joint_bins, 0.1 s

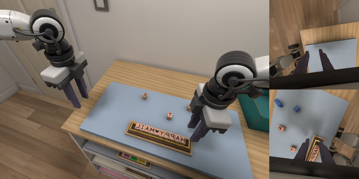R joints 107 34 -112 112 -81 73 -22, 405 -125 93, 0 0 -100, -99 -11 0, 38. L joints 123 58 -123 114 -77 79 134, 412 284 140, 0 0 -100, 100 -10 0, 38. Torso joints 340. Base. Camera 149 19 512, 69 16 -71, 23 -97 0

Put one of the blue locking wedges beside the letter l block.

128 134 127 118 130 130 81 76 128 128 128 128 128 128 128 76 127 128 128 128
